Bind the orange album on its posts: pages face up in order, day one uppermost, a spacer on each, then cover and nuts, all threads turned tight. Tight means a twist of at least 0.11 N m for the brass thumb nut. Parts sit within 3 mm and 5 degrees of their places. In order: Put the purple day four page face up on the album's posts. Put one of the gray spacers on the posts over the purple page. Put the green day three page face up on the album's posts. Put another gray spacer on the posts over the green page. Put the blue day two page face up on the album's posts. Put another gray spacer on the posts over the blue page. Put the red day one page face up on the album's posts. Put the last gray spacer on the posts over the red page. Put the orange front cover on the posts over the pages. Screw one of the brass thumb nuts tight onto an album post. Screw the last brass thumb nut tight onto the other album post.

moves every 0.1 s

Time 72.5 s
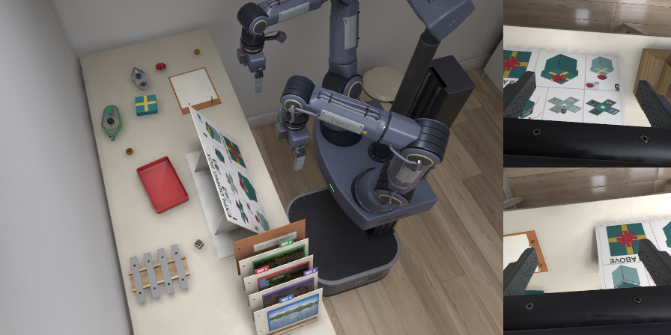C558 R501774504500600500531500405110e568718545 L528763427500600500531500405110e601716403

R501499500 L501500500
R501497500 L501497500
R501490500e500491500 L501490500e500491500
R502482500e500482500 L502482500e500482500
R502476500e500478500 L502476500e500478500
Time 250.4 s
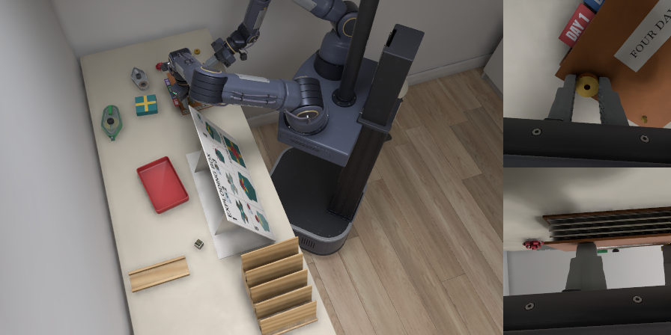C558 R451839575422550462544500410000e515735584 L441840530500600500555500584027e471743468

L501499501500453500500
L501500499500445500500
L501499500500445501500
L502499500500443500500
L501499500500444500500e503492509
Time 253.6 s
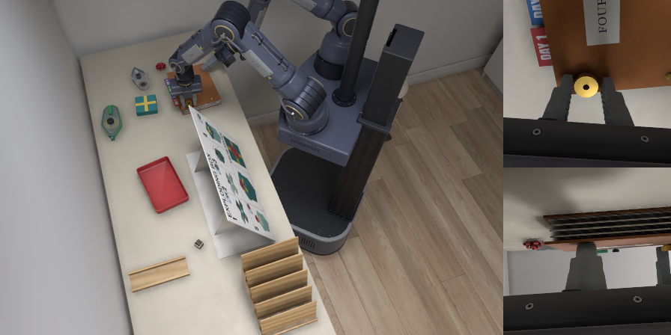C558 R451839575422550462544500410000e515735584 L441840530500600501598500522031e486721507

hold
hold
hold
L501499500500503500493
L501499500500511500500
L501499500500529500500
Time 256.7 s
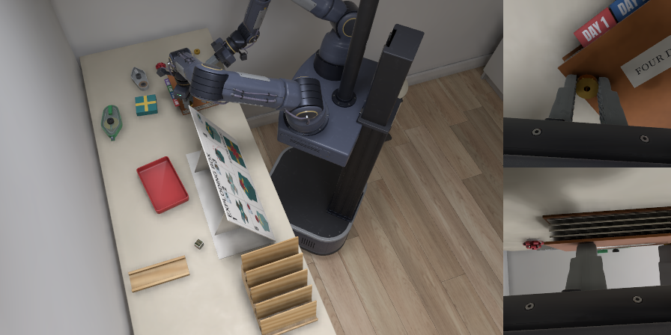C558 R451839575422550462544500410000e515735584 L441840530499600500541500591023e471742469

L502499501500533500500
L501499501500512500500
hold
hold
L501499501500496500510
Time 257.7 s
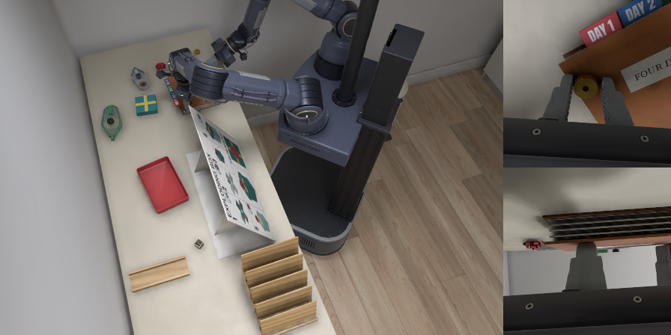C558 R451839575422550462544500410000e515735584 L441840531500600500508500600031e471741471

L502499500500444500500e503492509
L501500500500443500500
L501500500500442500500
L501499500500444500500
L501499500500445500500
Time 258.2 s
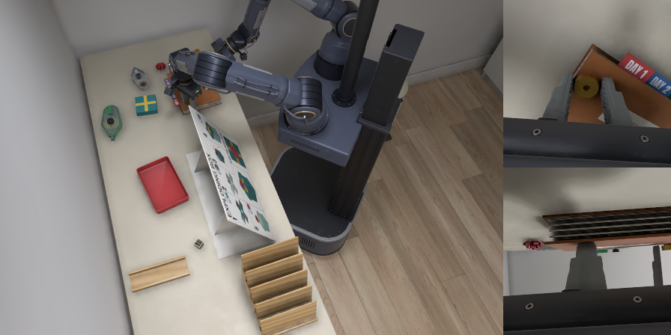C558 R451839575422550462544500410000e515735584 L441840531500600500417500555031e474735476

L501499500500443500500
L501499500500444500500e503493510
L501499500500444500500
L501499500500443500500
L502499500500444500500
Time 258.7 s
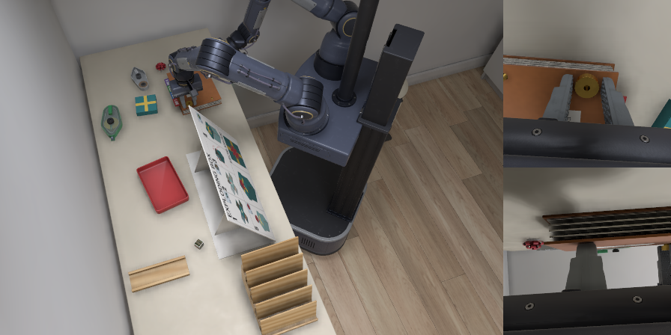C558 R451839575422550462544500410000e515735584 L441840530500600500412500453031e476730483

L502499500500443499500
L501499500500443500500
L501499501500443500500
L501499501500445500500e504495513
L501499500500444500500
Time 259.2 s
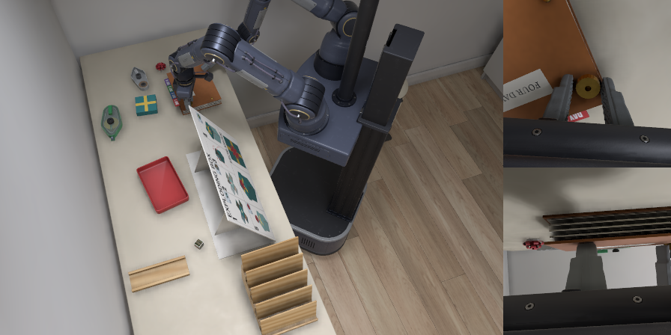C558 R451839575422550462544500410000e515735584 L441840531500600500501500400031e479725491

L501500500500445500500
L501500500500444500500
L501499500500444500500
L501499500500445500500
L501499500500444500500e506498517
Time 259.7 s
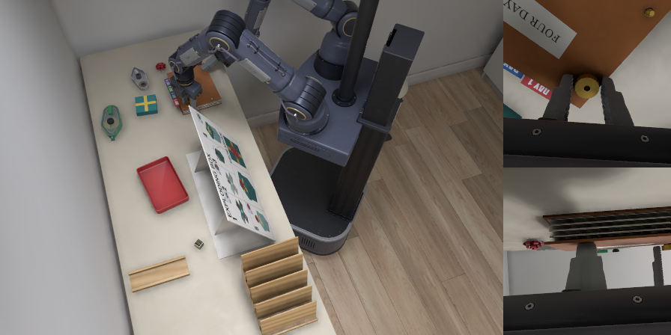C558 R451839575422550462544500410000e515735584 L441840531500600500588500452031e483722500

L500499500500444500500
L500500500500449500500
L501500500500467500500
L501499500500488500500
L501499500
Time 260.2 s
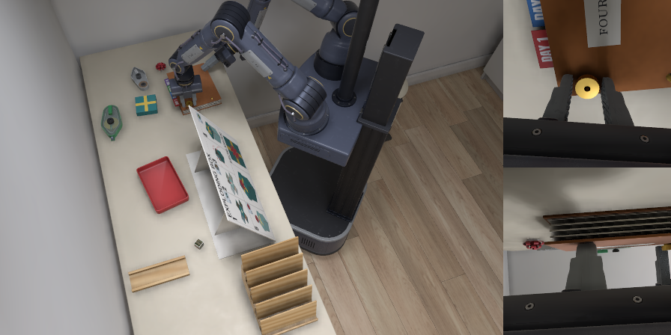C558 R451839575422550462544500410000e515735584 L441840531500600501597500523031e486721507

hold
L501499500499502500493
L501499500500505500500
L501500500500511500500
L501500500500528500500
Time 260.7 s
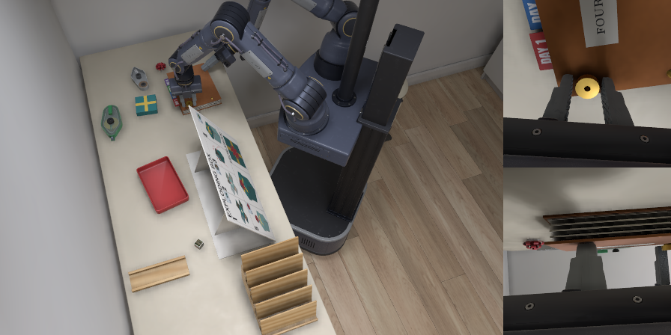C558 R451839575422550462544500410000e515735584 L441840531500600500599500514031e486721507

L501499500500547500500
L501499500500555500493e491504479
L501499500500556500500
L501499500501557500500
L501499500501556500500
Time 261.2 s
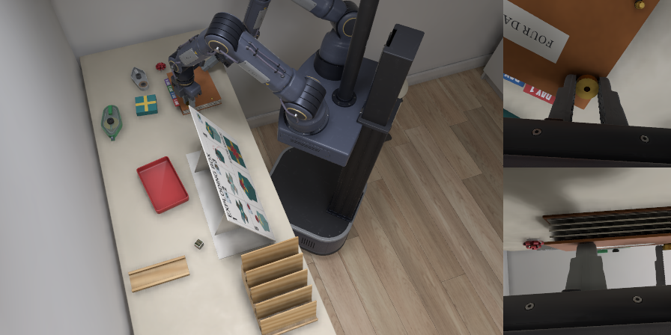C558 R451839575422550462544500410000e515735584 L441840531500600500566500425023e482723497

L501499500500556500500
L501499500500556500500
L501499500500556500500
L500499500500557500500
L500499501501556500500e492510483
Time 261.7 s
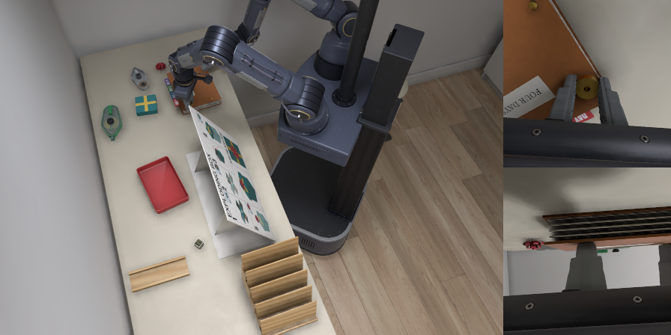C558 R451839575422550462544500410000e515735584 L441840530501600499466500406023e478727489

L501499501501557500500
L501499500500555500500
L501499501500555500500
L501499501500556500500
L501499501501556500500
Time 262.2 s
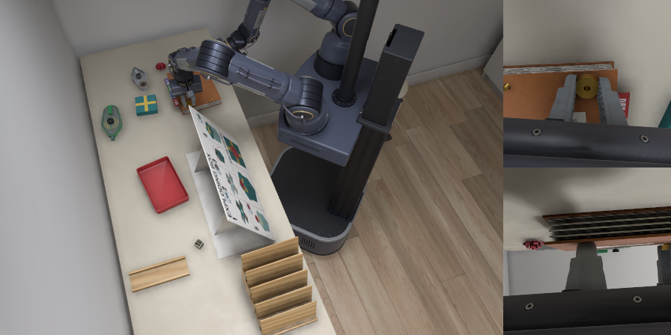C558 R451839575422550462544500410000e515735584 L441840530500600499401500485023e475731481

L501499501501556500500e494512485
L501499501500555500500
L501499501500556500500
L501499501501557500500
L501499501501556500500
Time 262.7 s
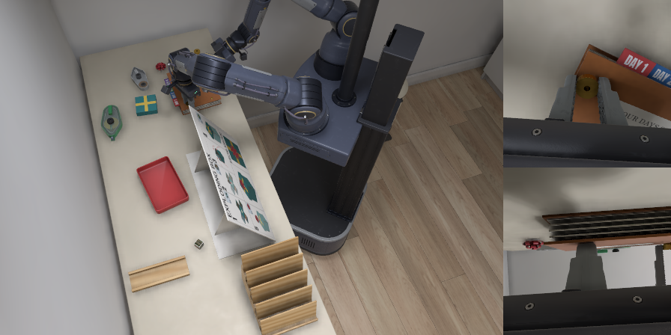C558 R451839575422550462544500410000e515735584 L441840530500600499440501580023e472737474

L501499501501555500500e495513488
L501499501501557500500
L501499501501557500500
L502499501501557500500
L502499501501553500500
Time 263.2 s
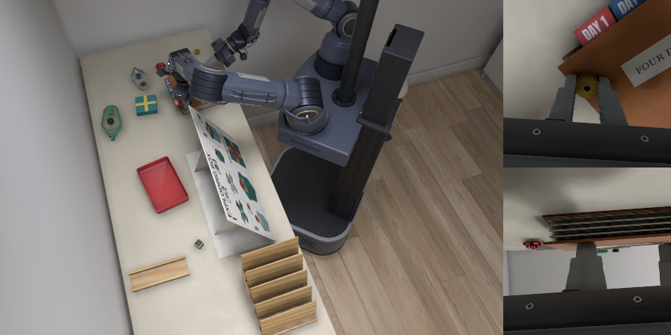C558 R451839575422550462544500410000e515735584 L441840530500600500542500591023e470743469

L502499501501531500500
L502499501500512500500
Le499504498
hold
hold
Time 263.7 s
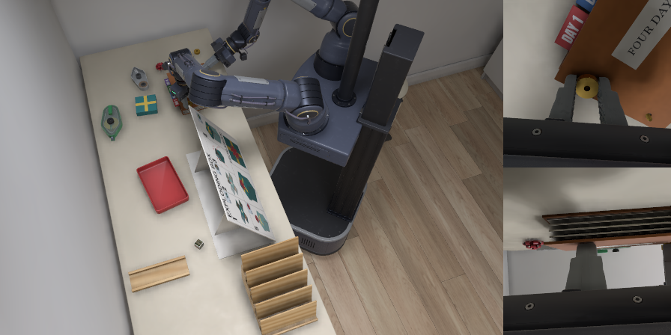C558 R451839575422550462544500410000e515735584 L441840530500600500566500575023e470745467

L501499501500496500510
L501499501500488500508
L501499501500470500500
L501499501500453500500
L501499501500445500500
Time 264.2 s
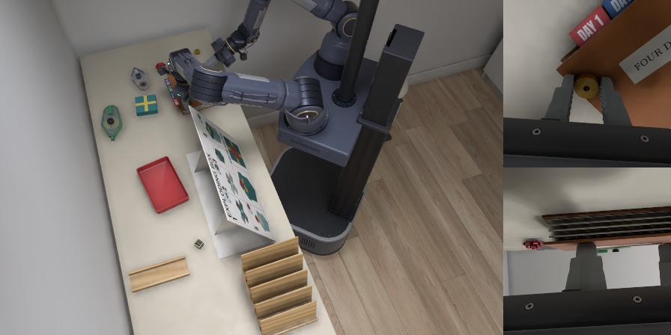C558 R451839575422550462544500410000e515735584 L441840531500600500529500596031e471742470

L501499500500443500500e503491507
L501499499500445500500
L501499499500444500500
L501499500500444500500
L501499500500443500500
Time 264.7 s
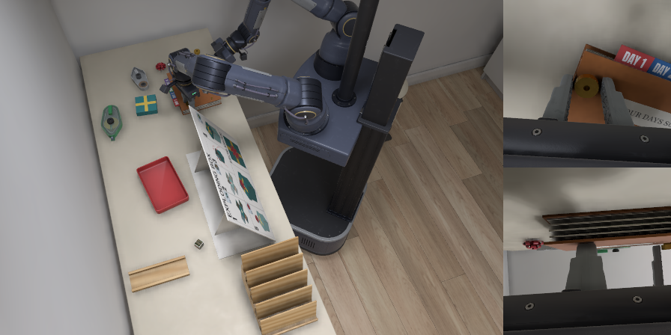C558 R451839575422550462544500410000e515735584 L441840530500600500430500571031e473736475

L502500500500443500500e503492511
L502499500499444500500
L501499500499444500500
L501499501500443500500
L501499501500444500500
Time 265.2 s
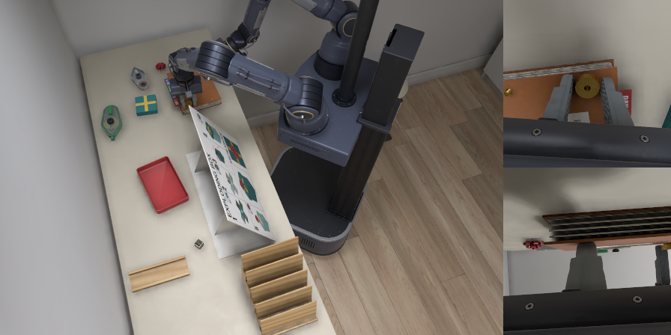C558 R451839575422550462544500410000e515735584 L441840531500600500404500472031e476731482

L501499500500444500500
L501499500500444500500e504494511
L501499500500444500500
L501500500500443500500
L501499501500445500500
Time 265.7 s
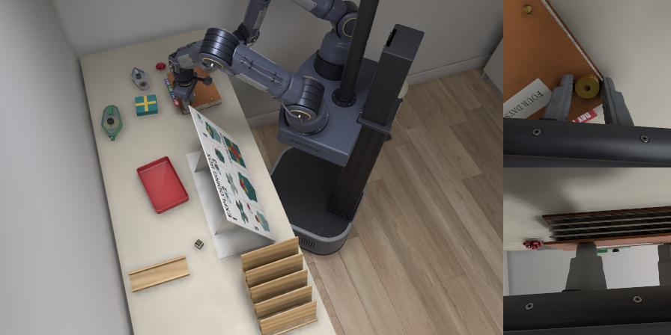C558 R451839575422550462544500410000e515735584 L441840530500600500480500402031e478726489

L501499500500445500500
L501499500500444500500
L501499500500444500500e505496515
L501499500500444500500
L501500500500445500500
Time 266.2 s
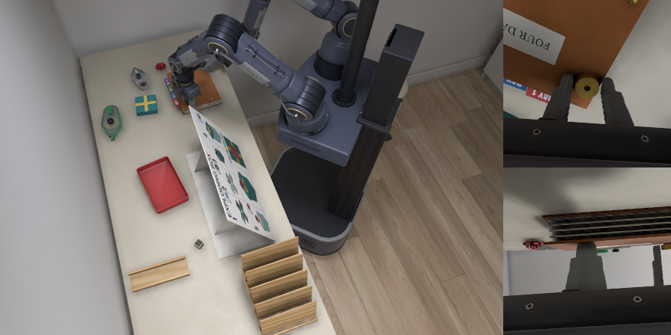C558 R451839575422550462544500410000e515735584 L441840531500600501575500434031e482723498

L501500500500443500500
L501499501500443500500
L501499501500448500500
L501499500500468500500e502500509
hold
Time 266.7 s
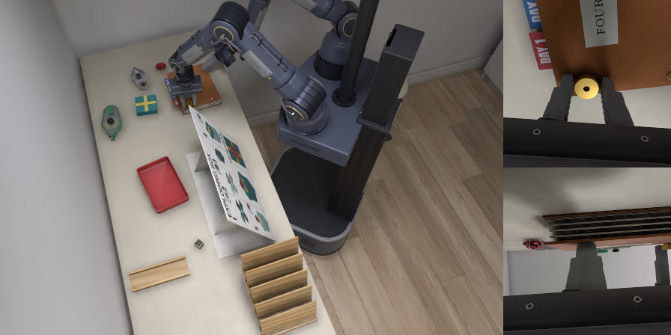C558 R451839575422550462544500410000e515735584 L441840531500600501598500521031e486721507

L501500499500499500500
hold
L501499500499501500493
L501499500499504500500
L501499500500511500500
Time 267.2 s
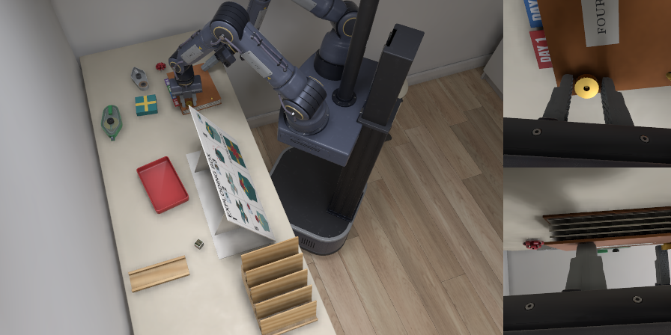C558 R451839575422550462544500410000e515735584 L441840531500600500598500518031e485721507

L501499500501529500500
L501499500500547500500
L501500500500555500493
L501499500500556500500
L501499500500556500500
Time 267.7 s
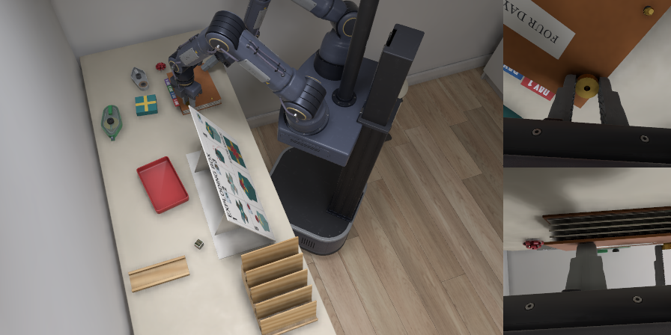C558 R451839575422550462544500410000e515735584 L441840531500600500574500433024e482723499

L501499500501557500500e491507479
L501499500501557500500
L501499500500556500500
L501499500500556500500
L501499500500556500500
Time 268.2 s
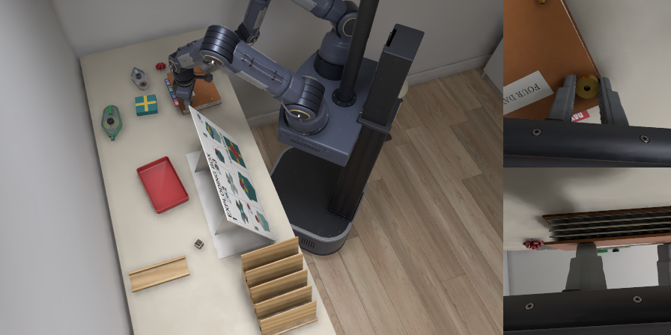C558 R451839575422550462544500410000e515735584 L441840530500600500476500403024e479726490

L501499500500556500500
L501499500500556500500e493511484
L501499500500556500500
L501499501500557500500
L501499501500556500500
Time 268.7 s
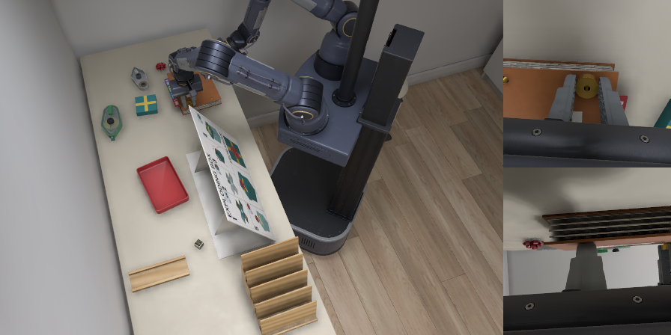C558 R451839575422550462544500410000e515735584 L441840530500600499403500475024e476731482

L501499501501555500500
L501499501501556500500
L501499501500557500500e493513487
L501499501500556500500
L501499501500557500500
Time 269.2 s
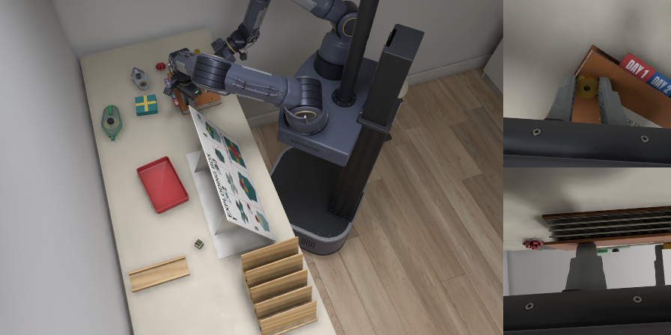C558 R451839575422550462544500410000e515735584 L441840530500600500432500573024e473737475

L501499501500556500500
L501499501500555500500
L501499501500556500500
L501499501500556500500e495514489
L501499501501556500500
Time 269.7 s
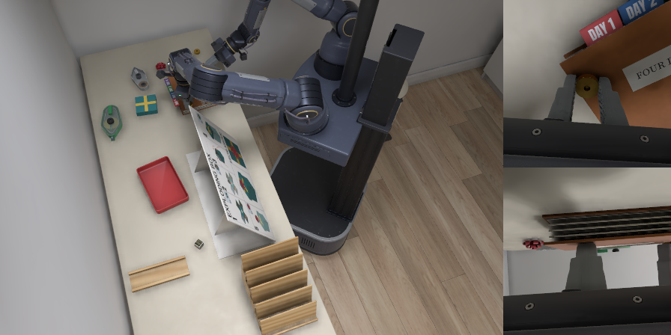C558 R451839575422549462544500410000e515735584 L441841530500600500531500595024e471743469

L501499501501552500500
L501499501500533500500
L501499501500512500500
hold
hold
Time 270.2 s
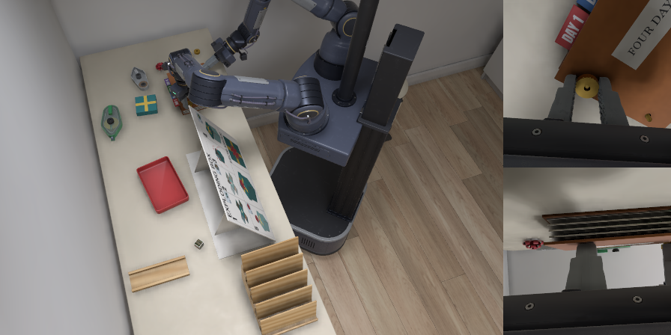C558 R451839575422549462544500410000e515735584 L441841530500600500565500576024e470745467

L501499501500496500510
L501499501500489500506
L501499501500471500500
L501499501500452500500e503492506
L501499500500443500500
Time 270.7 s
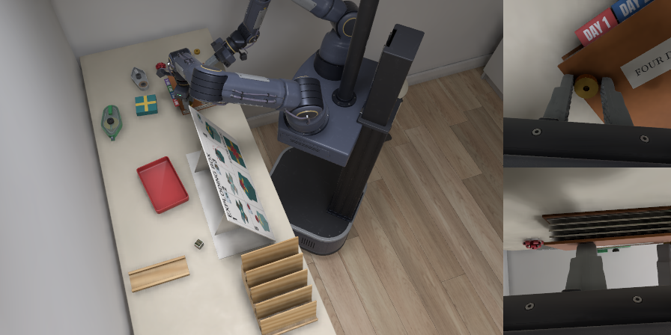C558 R451839575422549462544500410000e515735584 L441841531500600500517500598030e470743469

L502499500500443500500
L502499499500442500500
L501499500500442500500e503491509
L501499500499443500500
L501500500499443500500
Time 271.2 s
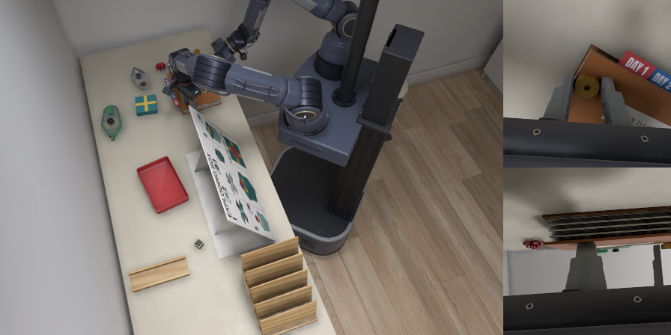C558 R451839575422549462544500410000e515735584 L441840530500600500420500561030e473737475

L501499500500443500500
L501499500500443500500
L502499500500443500500e503492511
L502499501500444500500
L501499500500443500500
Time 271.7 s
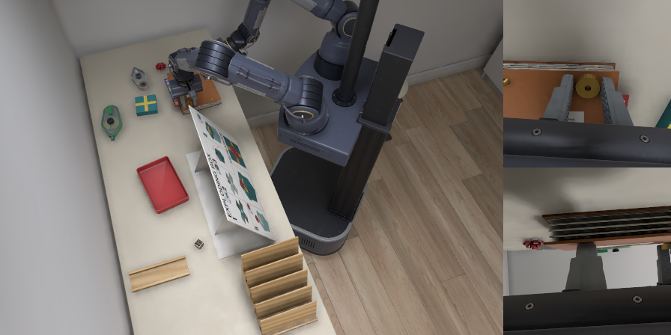C558 R451839575422549462544500410000e515735584 L441840530500600500409500458030e475731481

L501499500500442500500
L501499500500442500500
L501500501500443500500e504495513
L501500500500442500500
L501499500500442500500
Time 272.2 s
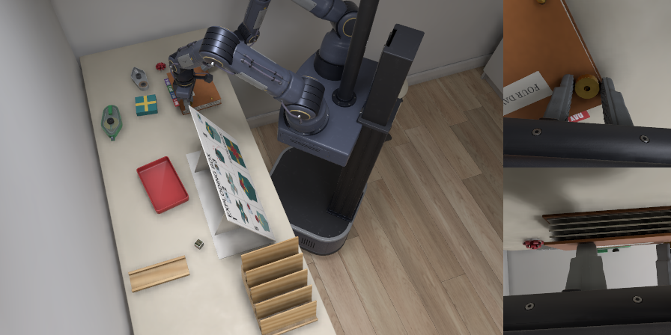C558 R451839575422549462544500410000e515735584 L441841530500600500497500400030e478727489

L501499501500443500500
L501499501500443500500
L501499500500444499500
L501499500500443500500
L501500500500443500500e506497516
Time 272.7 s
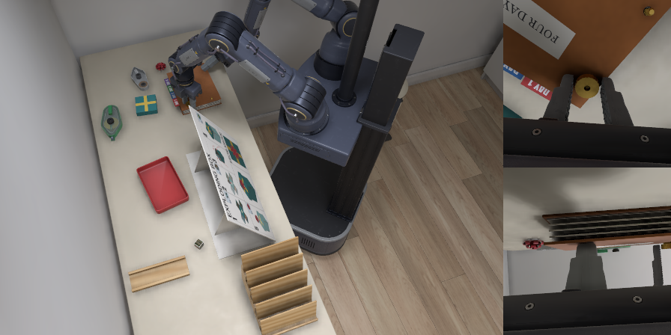C558 R451839575422549462544500410000e515735584 L441840531500600500587500451030e482723499

L501500500500442500500
L500499500499443500500
L501499500499443500500
L501499500500443500500e506498518
L501499500500442500500
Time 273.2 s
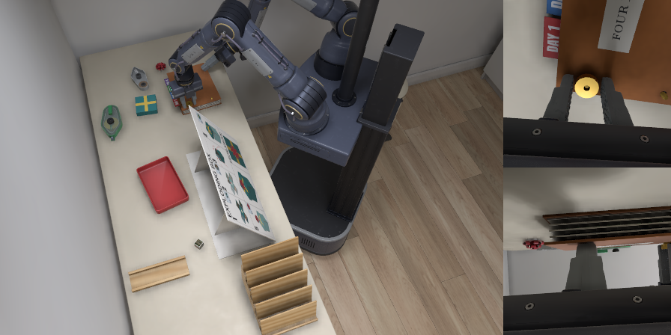C558 R451839575422550462544500410000e515735584 L441840531500600500583500555030e486721509

L501500499500442500500e513502535
L501500500499448500500e519506547
L501499501499469501500e513506533
L500499501500489501500
hold
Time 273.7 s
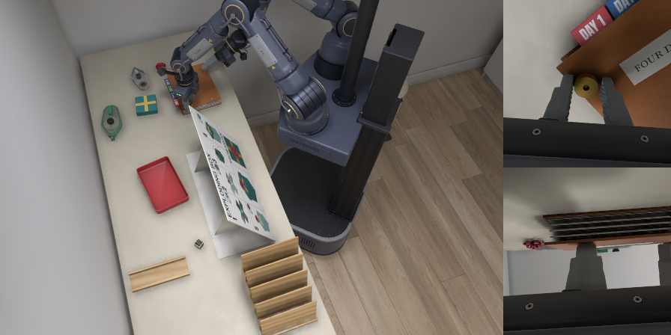C558 R451839575422549462544500410000e515735584 L441840531500600500535500594030e492723524

hold
L501499500500505500493e500501502
L501499500500511500500e501501503
L501499500500528500500
L501499500500545500493
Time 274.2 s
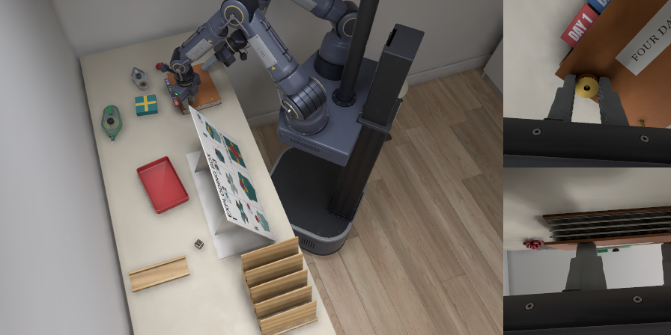C558 R451839575422549462544500410000e515735584 L441840531500600500562500578024e492723524

L501499500500552500500
L501499500500554500500
L501499500501553500500
L502499500501554500500
L502499500500553500500
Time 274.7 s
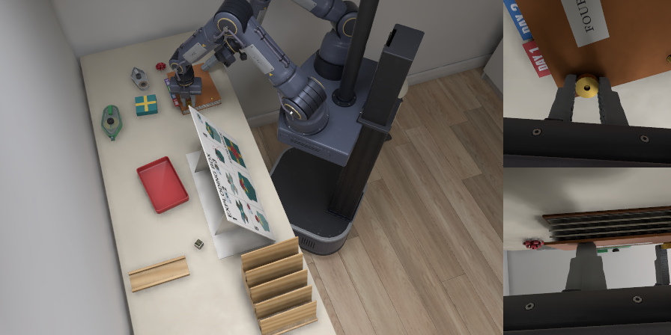C558 R451839575422549462544500410000e515735584 L441840531500600500599500488023e488721513

L502499500500554500500
L502499500500554500500
L502499500500554500500
L502499500500553499500
L502499500500554499500
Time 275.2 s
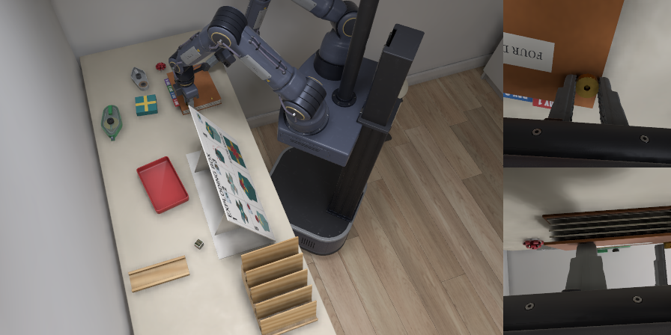C558 R451839575422549462544500410000e515735584 L441841531500600500541500409023e484722503

L501499500500553500500
L501499500500553500500
L501499500500554500504
L501499500500554500504
L501499500500555500500
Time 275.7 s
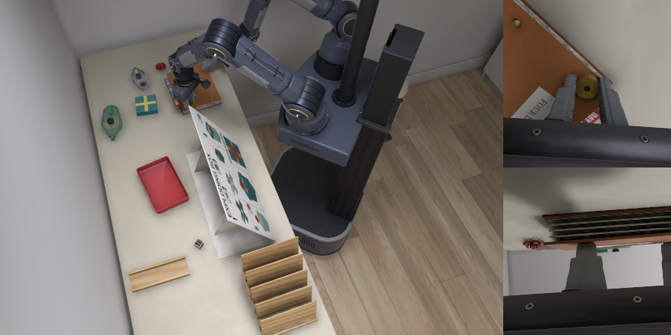C558 R451839575422549462544500410000e515735584 L441840530500600500444500417024e480724494

L501499500500553500504
L500500501500554500504
L501500501500554500500
L501500500500555500500
L501500500501551500504
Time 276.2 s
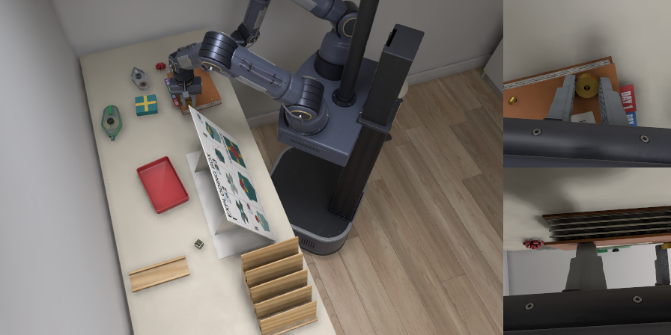C558 R451839575422549462544500410000e515735584 L441840530500600500400500504025e477728486

L501499500500531500504
L501499500500511500500
hold
hold
L501499501500500500504
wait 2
L501499501500521500500
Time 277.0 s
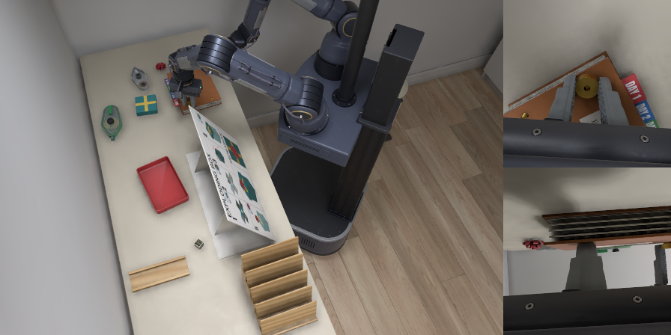C558 R451839575422549462544500410000e515735584 L441840530500600500404500526024e477729484

L501499501500539500500e494509488
L501499500500528500500
L501500499500510500500
L501500500
L501500500500501500500
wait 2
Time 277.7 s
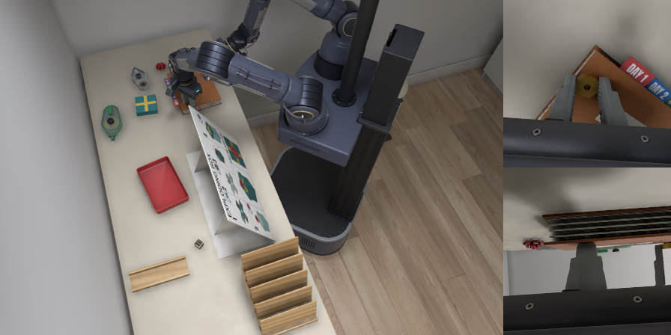C558 R451839575422549462544500410000e515735584 L441840530500600500418500557023e475731481

L501500500500522500500
L501500500500540500500
L501499500500529500500
L501499501500511500504
hold
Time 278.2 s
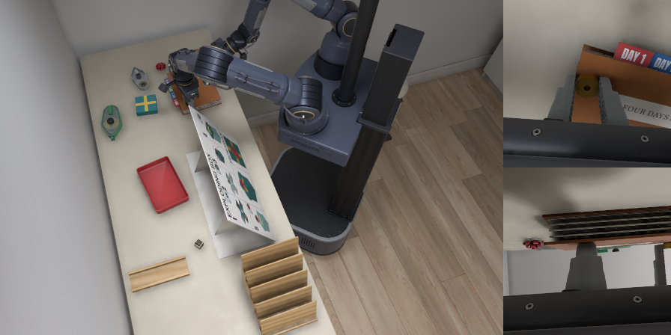C558 R451839575422549462544500410000e515735584 L441840530500600500445500584024e474733478

L501499501500500500504
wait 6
L502499501500500500510
hold
hold
hold
hold
hold
L500498499
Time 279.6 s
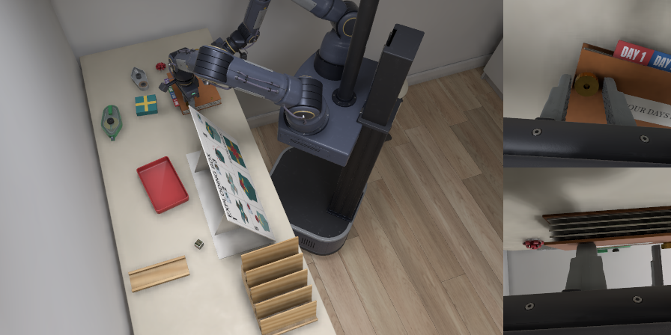C558 R451839575422549462544500410000e515735584 L441840531500600500445500584034e474733479

L500495499
L501488501500499500500
L502481504500498500500
L501476510500494499500
L502473518500488497500
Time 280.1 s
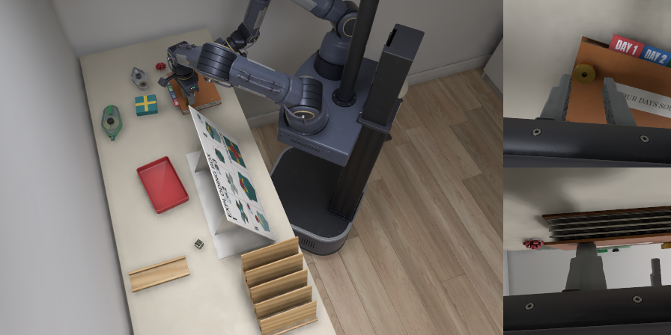C558 R451839575422549462544500410000e515735584 L441833532501600500442501581034e477730479

L502473528499480495500
L502475538499474494500
L503476545500470493500
L504477547500468492500
L503481548499467492500
